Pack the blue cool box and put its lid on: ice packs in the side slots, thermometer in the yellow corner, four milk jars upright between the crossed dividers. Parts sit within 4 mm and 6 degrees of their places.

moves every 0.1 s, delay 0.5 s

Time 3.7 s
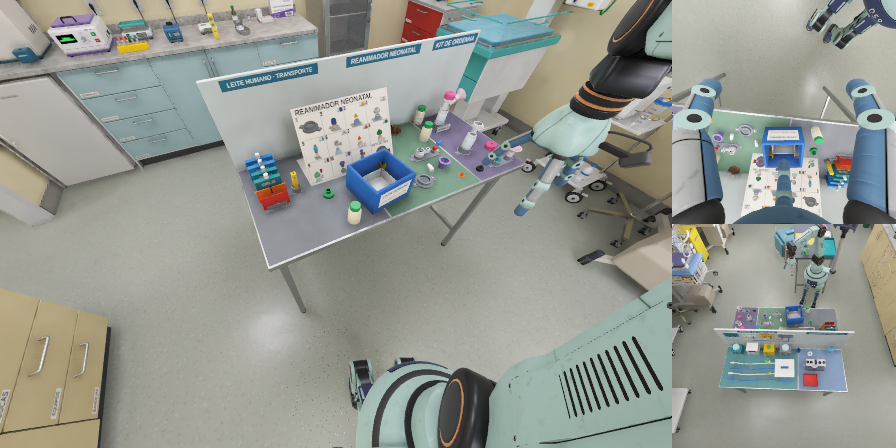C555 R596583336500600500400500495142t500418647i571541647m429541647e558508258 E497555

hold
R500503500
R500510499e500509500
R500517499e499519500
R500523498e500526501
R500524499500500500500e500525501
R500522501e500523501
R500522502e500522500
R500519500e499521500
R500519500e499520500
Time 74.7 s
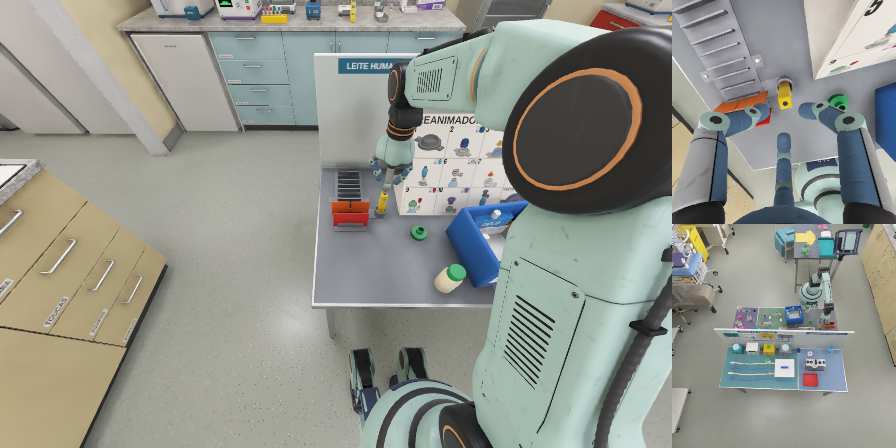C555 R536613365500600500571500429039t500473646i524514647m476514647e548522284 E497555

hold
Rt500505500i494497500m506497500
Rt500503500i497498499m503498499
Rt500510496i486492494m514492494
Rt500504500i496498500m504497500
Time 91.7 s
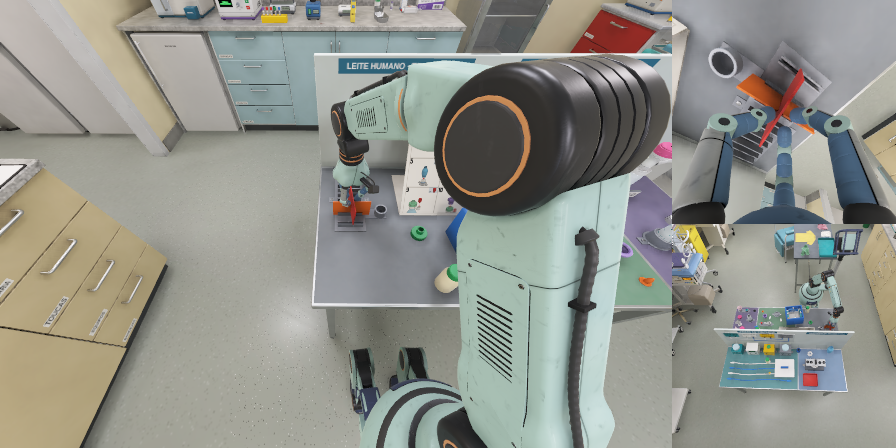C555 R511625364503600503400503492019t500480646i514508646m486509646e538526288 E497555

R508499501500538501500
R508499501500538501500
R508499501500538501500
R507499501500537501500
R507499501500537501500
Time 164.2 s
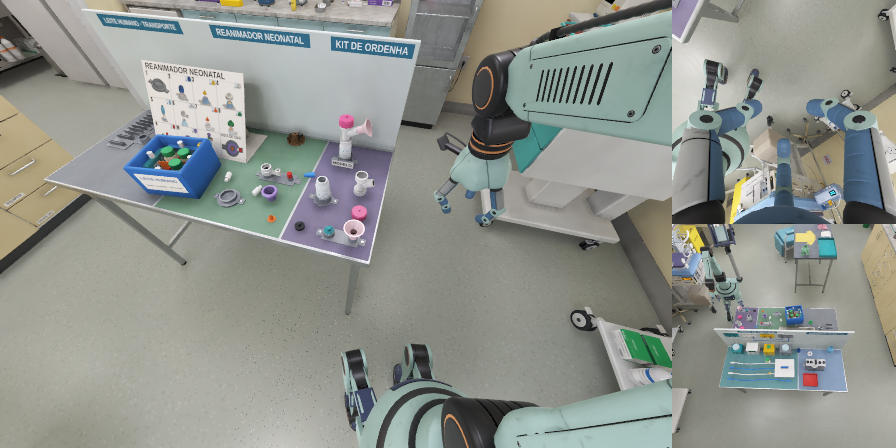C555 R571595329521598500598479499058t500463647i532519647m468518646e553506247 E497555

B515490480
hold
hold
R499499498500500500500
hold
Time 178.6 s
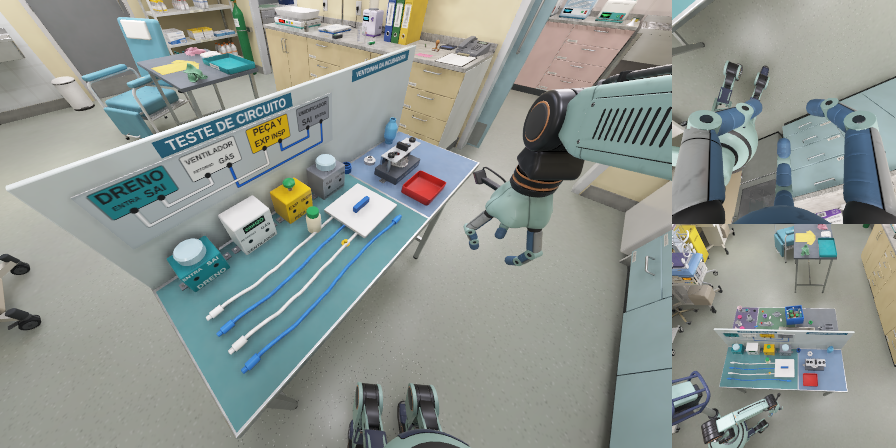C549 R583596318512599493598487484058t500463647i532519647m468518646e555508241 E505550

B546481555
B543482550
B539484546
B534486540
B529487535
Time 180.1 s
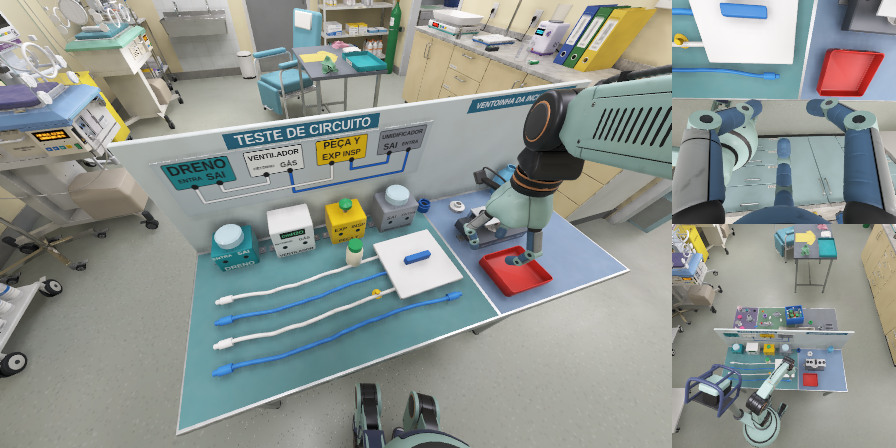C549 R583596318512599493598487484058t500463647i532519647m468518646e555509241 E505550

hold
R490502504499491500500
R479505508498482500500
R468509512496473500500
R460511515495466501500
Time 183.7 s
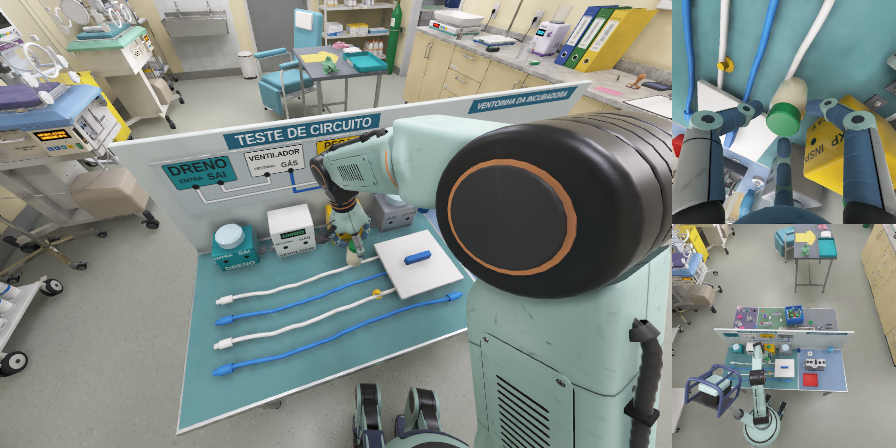C549 R514629341523597494472512595048t500469647i528516647m472516646e536526278 E505550

Rt500512495i485491493m513492494
Rt500509496i488493494m511494495
Ri488492495
hold
R500498500
R500486500
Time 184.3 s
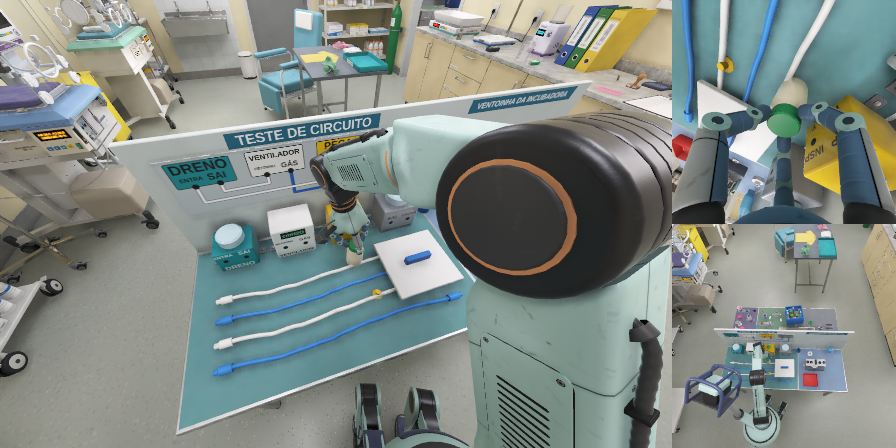C549 R514630341523597494472512595034t500475646i522513645m479512645e536526278 E505550

R501471501501502500500
R505455503501510501500
R510446506501520502500t500510497i486492494m512492495
R516441512501529502500t500512495i484491492m514491493
R521438516501536502500t500514494i482490491m516490492
R523440517500537501500i481489491m517490492
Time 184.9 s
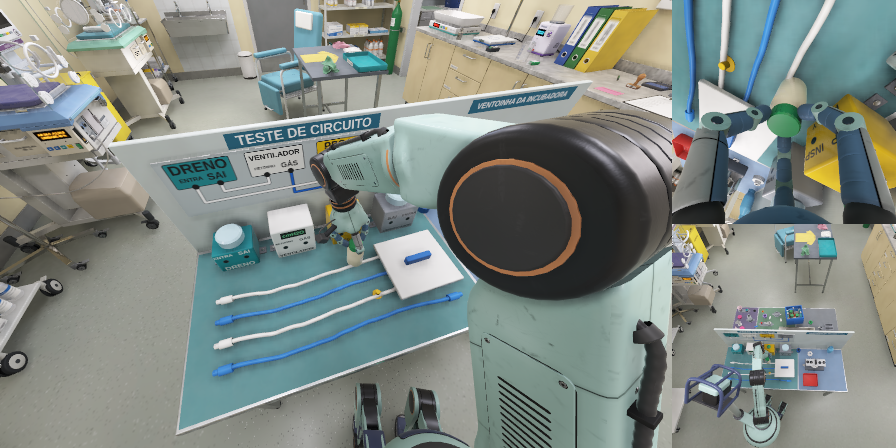C549 R514626341523597494473512595034t500475645i523513646m479513645e537524275 E505550

R522444516499535501500m517490491
R517457513499527500500
R513469509499519499500
R506485504499510499500
hold
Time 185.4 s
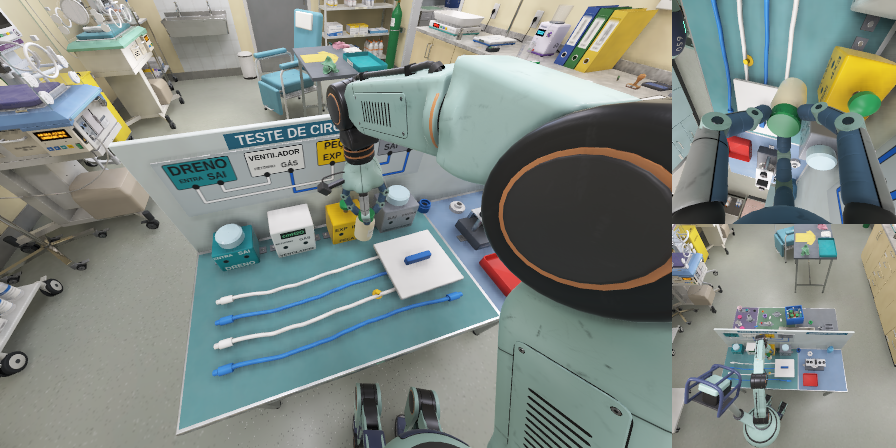C549 R520599346516598488513510599034t500475645i522513645m479512645e542522274 E505550

R500500500
hold
hold
hold
B500498500
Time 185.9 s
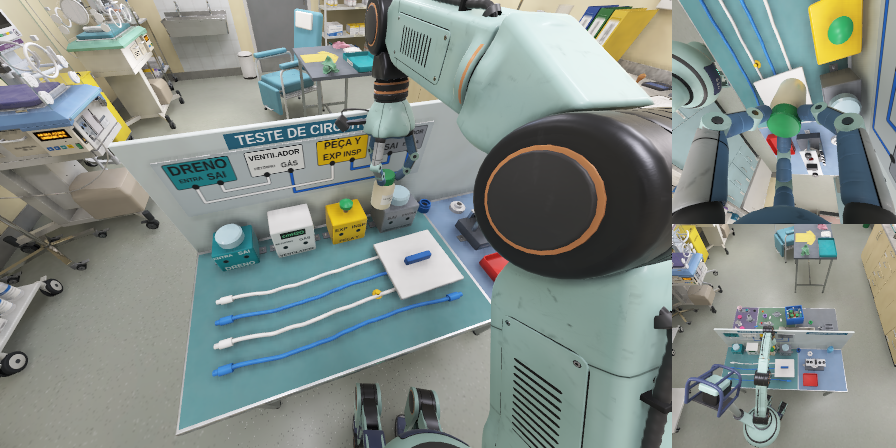C549 R528578352509598481555511583034t500476645i522513646m479512645e544526280 E505550

B501496500
B501494500
Ri482488490 B502492500
B502491500
B502490500
B503488499
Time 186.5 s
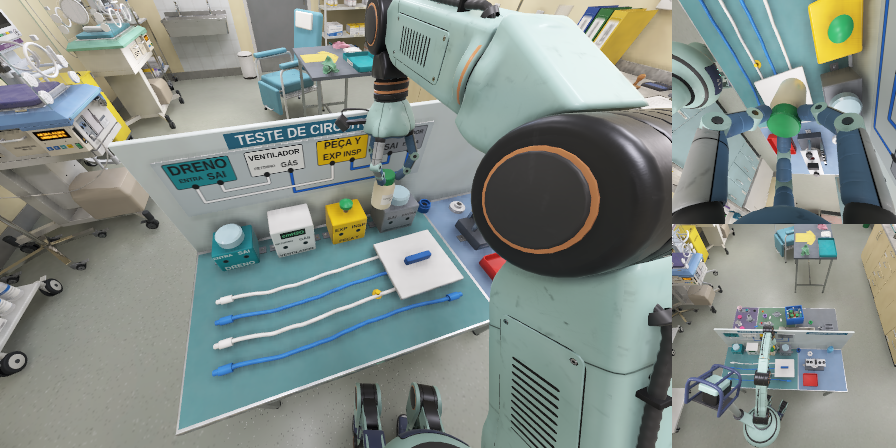C549 R528578352509598481555511583034t500476645i522513646m479512645e544527280 E505550

B503486499
B503485500
B504483500
B504481500
B504480500
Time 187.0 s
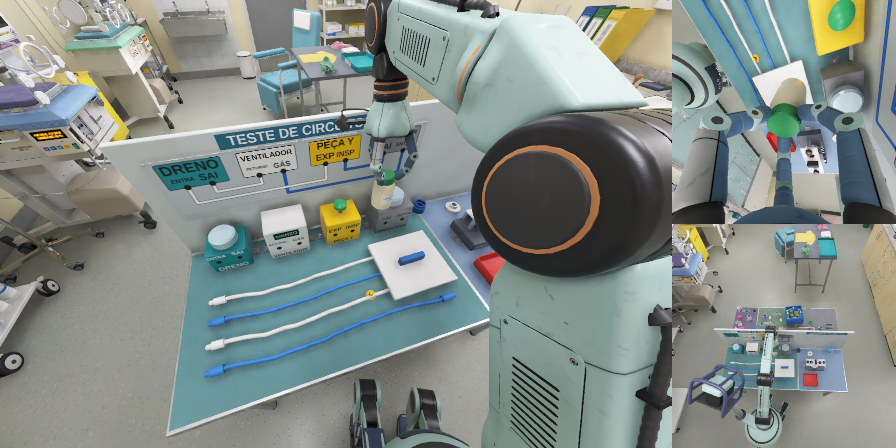C549 R528578352509598481554511583034t500475645i522513646m479512645e544526280 E505550

B505479500
B505478499
B505476499
B506475500
B506474500
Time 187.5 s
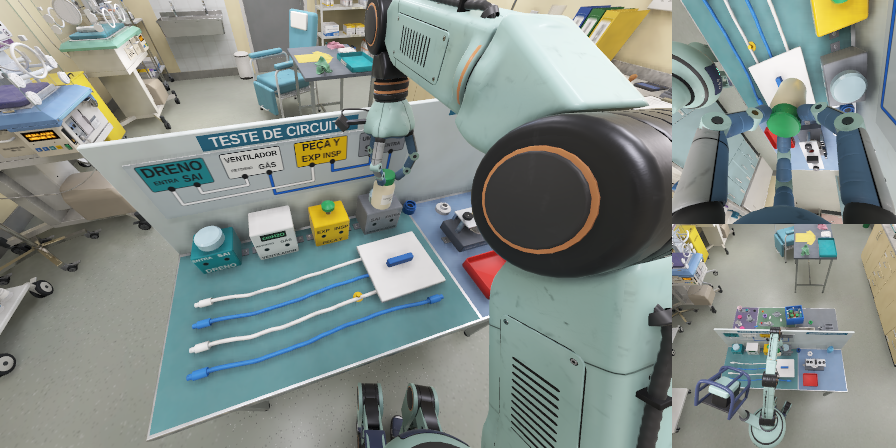C549 R528578352509598481554511583034t500475645i522513646m479512645e544527280 E505550

B506472499
B506471499
B507470500
B507469500
B507468499
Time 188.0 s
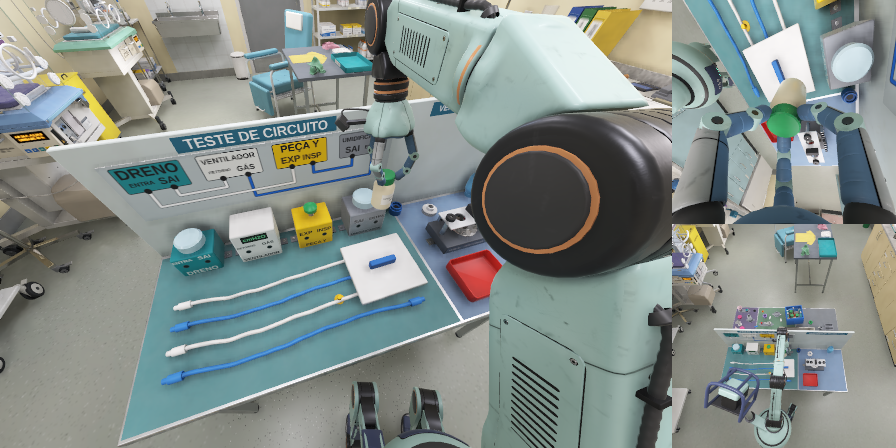C549 R528578352509598481554511583034t500475645i522513646m479512645e544526280 E505550

B507467499
B508466500
B508465500
B508464499
B508463499
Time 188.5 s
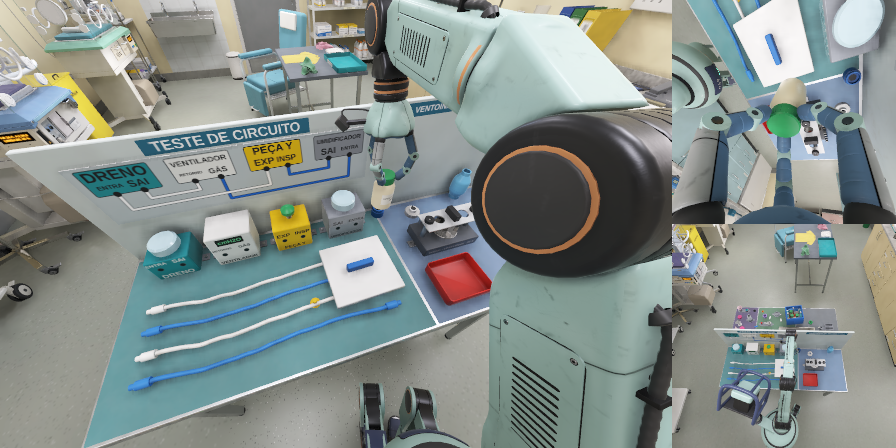C549 R528578352509598481554511583034t500475645i522513646m479512645e544526280 E505550

B508462499
B508462499
B509462499
B509461500
B509460500
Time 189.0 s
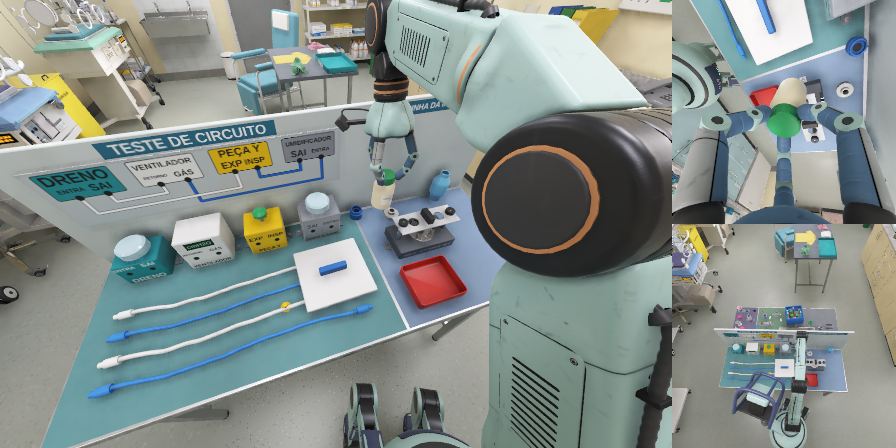C549 R528578352509598481554511583034t500475645i522513646m479512645e544526280 E505550

B509460499
B509459499
B509459499
B509459500
B509459500
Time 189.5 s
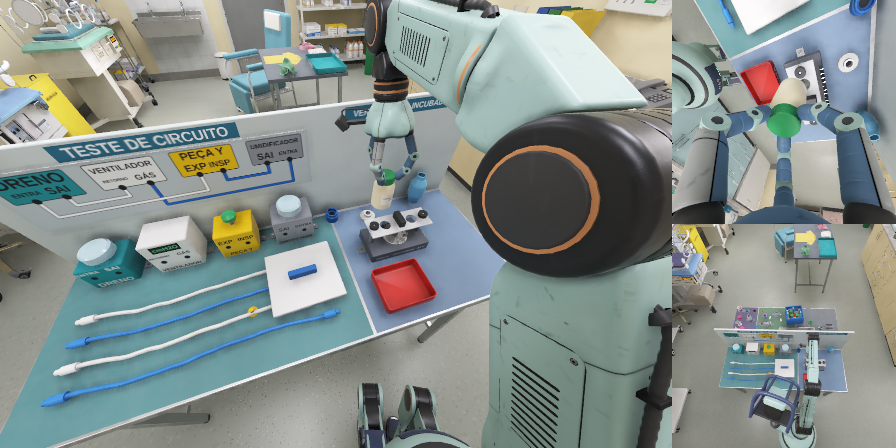C549 R528578352509598481554511583034t500475645i522513646m479512645e544527280 E505550

B509459499
B509459499
B509460499
B509459499
B509459499
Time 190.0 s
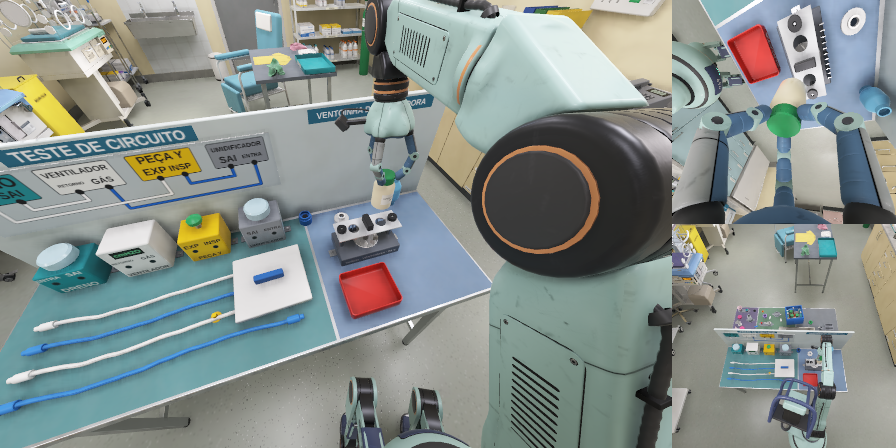C549 R528578352509598481554511583034t500475645i522513646m479512645e544527280 E505550

B509459500
B509460500
B509460499
B509461499
B509460499
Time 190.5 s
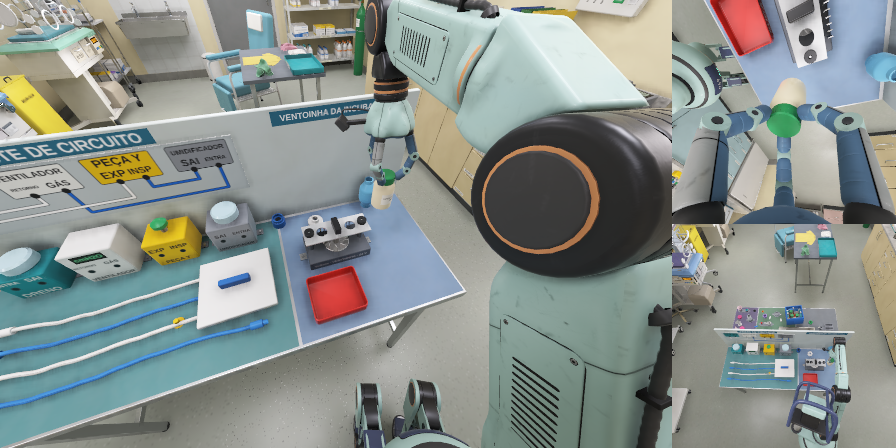C549 R528578352509598481554511583034t500475645i522513646m479512645e544527280 E505550

B509461499
B508463499
B508463500
B508463500
B508465500
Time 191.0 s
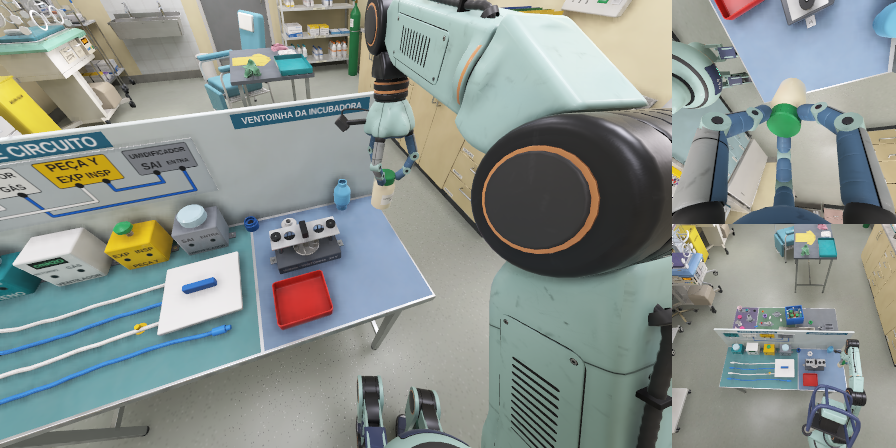C549 R528578352509598481554511583034t500475645i522513646m479512645e544526280 E505550

B508466499
B507467499
B507468499
B507468500
B507469500
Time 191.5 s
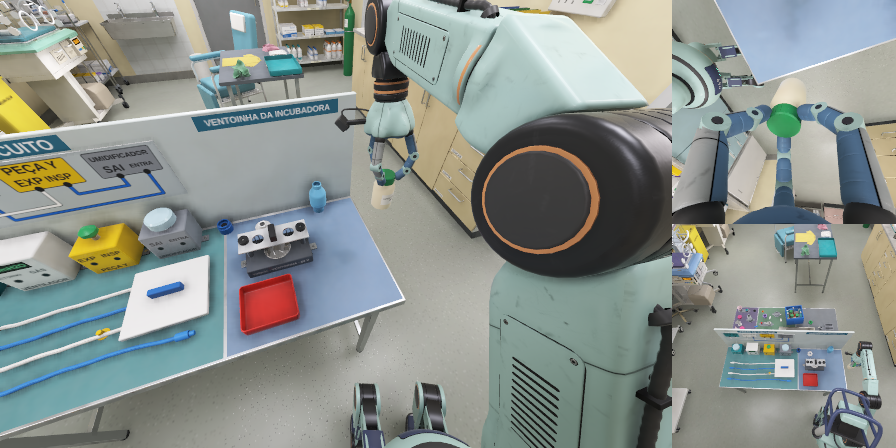C549 R528578352509598481554511583034t500475645i522513646m479512645e543527280 E505550

B507470499
B506471499
B506473500
B506474500
B506476500
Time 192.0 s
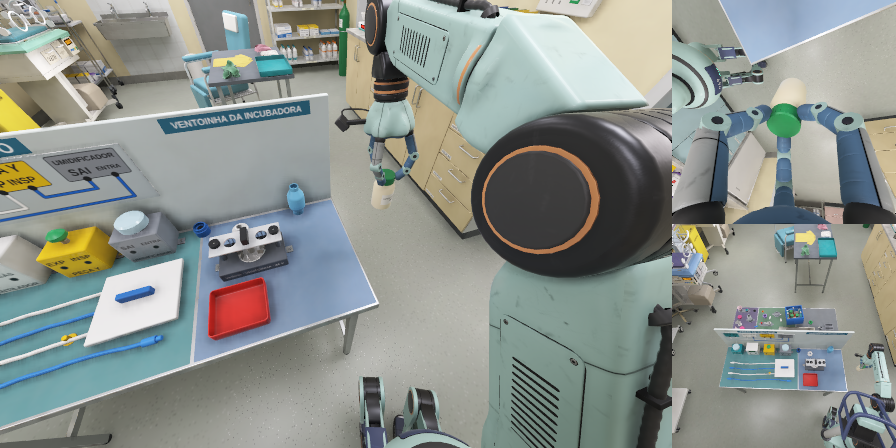C549 R528578352509598481554511583034t500475645i522513646m479512645e544527280 E505550

B505477499
B504478499
B504480500
B504481500
B504483500
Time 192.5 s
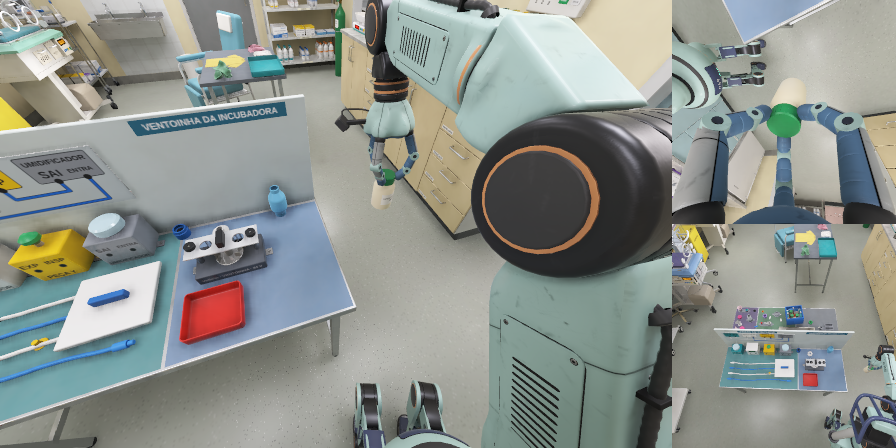C549 R528578352509598481554511583034t500475645i522513646m479512645e544527280 E505550

B504484500
B503486500
B503487499
B503489499
B502491500
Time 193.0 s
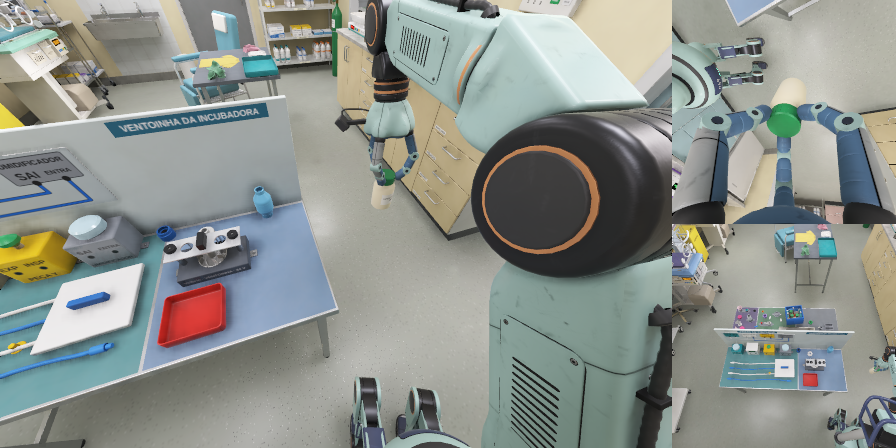C549 R528578352509598481554511583034t500475645i522513646m479512645e544527280 E505550

Ri482487489m516490492 B501492500
B501493500
B501495500
B501497500
hold
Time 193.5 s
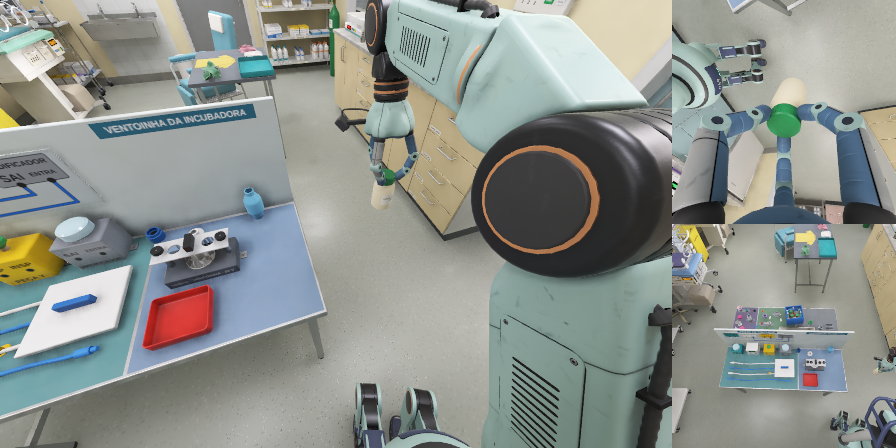C549 R528578352509598481554511583034t500475645i522513646m479512645e543527280 E505550

hold
hold
B501499501
B505498502
B509497503
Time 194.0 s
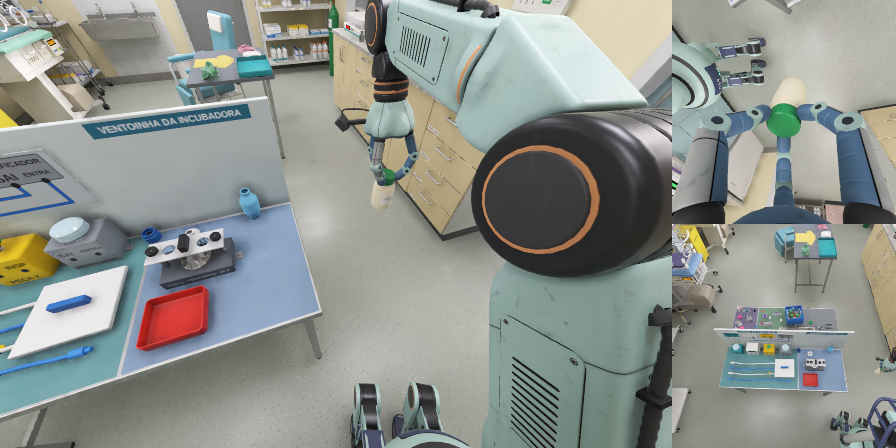C549 R528578352509598481554511583034t500475645i522512645m479512645e544527280 E505550

B512497505
B516496507
B520494508
B524493510
B527492511
B530491513
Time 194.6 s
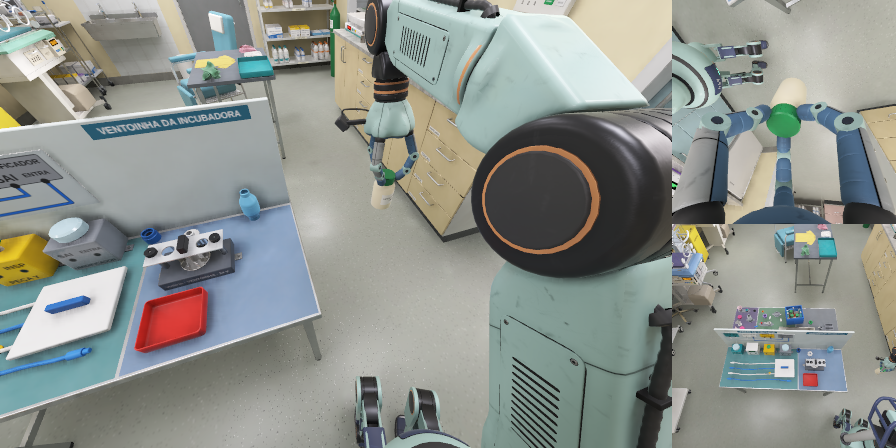C549 R528578352509598481554511583034t500475645i522512645m479512645e544526280 E505550

B534490514
B538490516
B542489517
B544488518
B546487520
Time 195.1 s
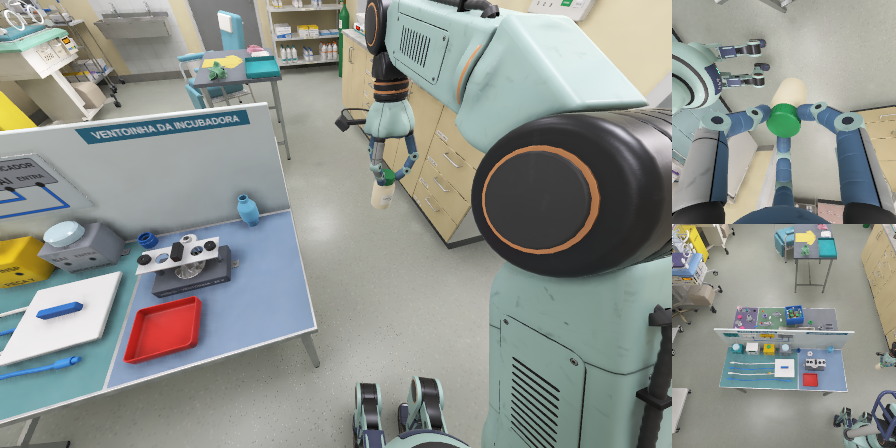C549 R528578352509598481554511583034t500475645i522512645m479512645e544526280 E505550

B549486521
B553485522
B556485523
B558484524
B560483525
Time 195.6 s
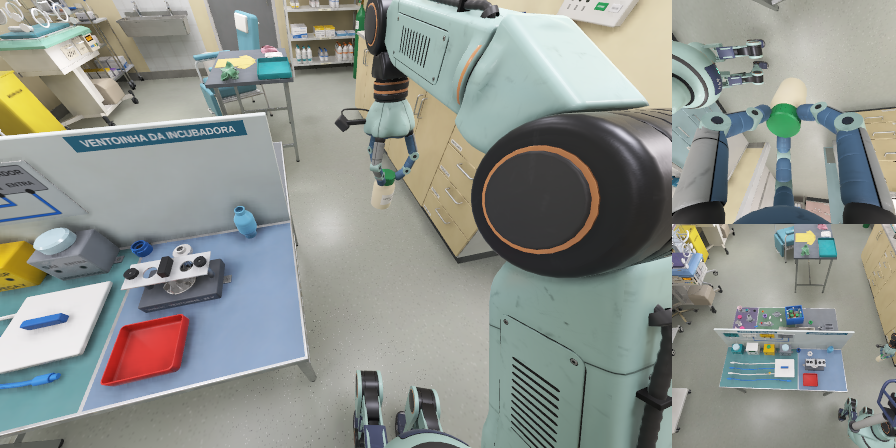C549 R528578352509598481554511583034t500475645i522512645m479512645e544527280 E505550

B562483526
B564483527
B566483527
B568482528
B569481529
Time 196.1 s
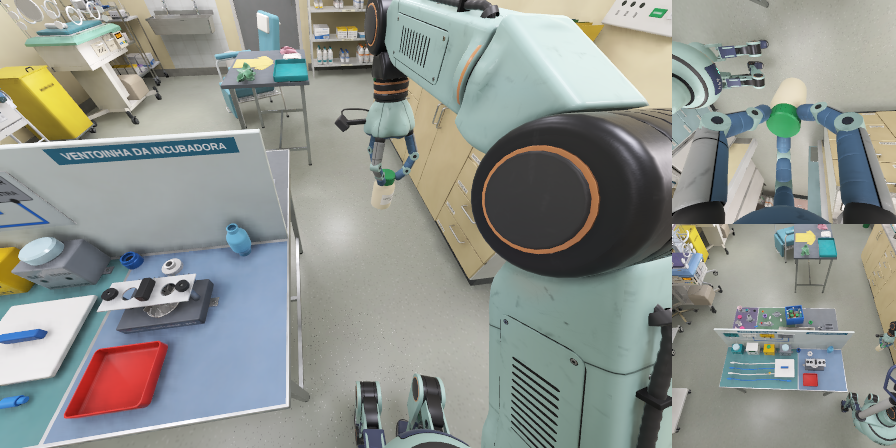C549 R528578352509598481554511583034t500475645i522512645m479512645e544526280 E505550

B570481529
B571481530
B573481530
B574480531
B574480531
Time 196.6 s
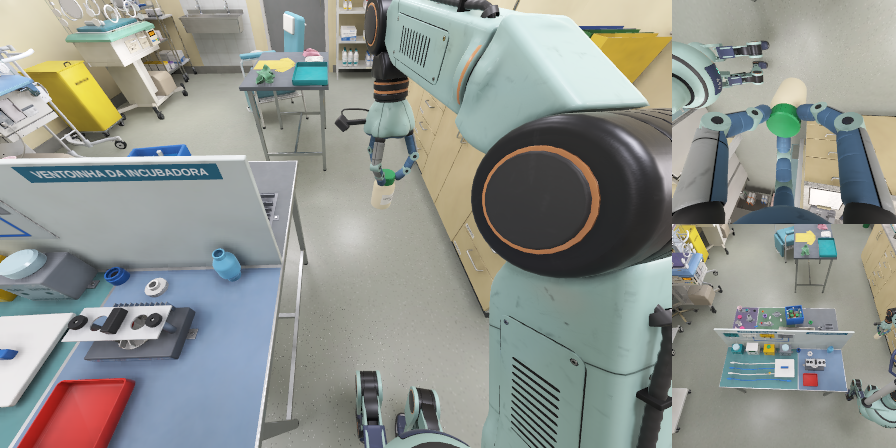C549 R528578352509598481554511583034t500475645i522512645m479512645e544526280 E505550

B573480530
B573480530
B573481531
B572481530
B573480530
